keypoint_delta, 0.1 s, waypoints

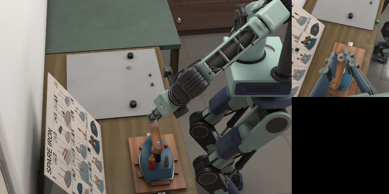R 35 1023 1059, -33 85 42, 78 0 62, 20. Base. Camera 1988, 0 66 75, 100 -1 0

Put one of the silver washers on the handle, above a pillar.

R500515500504501503497501497 B500500500
